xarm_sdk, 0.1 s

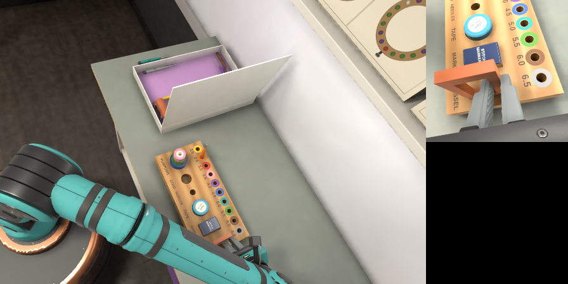R 488 -536 863, 18 69 -70, 97 -24 1, 11. Camera 230 -516 1743, 43 25 -87, 74 -64 18
arm.set_servo_cartesian([487.7, -536.2, 862.5, 179.3, -45.3, 76.5])
arm.set_gripper_position(82)

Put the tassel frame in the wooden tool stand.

arm.set_servo_cartesian([488.2, -537.6, 856.4, 179.8, -45.9, 76.1])
arm.set_gripper_position(4)
